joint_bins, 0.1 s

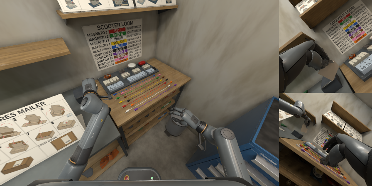R joints -32 18 13 131 102 -53 -73, 419 -208 915, 55 55 -63, 45 45 77, 30, tips 17 24 124, 26 70 125, 6 70 125, -13 40 67. L joints -3 14 -14 118 -47 -53 56, 584 292 1017, 64 31 -70, -64 -30 -71, 0, tips 17 -42 122, 24 -53 124, 6 -51 123, -14 -43 57. Torso joints 671. Base. Head -1 47. Camera 130 -1 1426, 69 -1 -73, -1 -100 0

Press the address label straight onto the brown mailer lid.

128 128 128 128 128 128 128 79 128 128 128 128 128 128 128 128 128 128 128 128 123 129 118 133 126 135 127 0 128 128 128 128 128 128 128 128 128 128 128 128 128 128 128 128 128 128
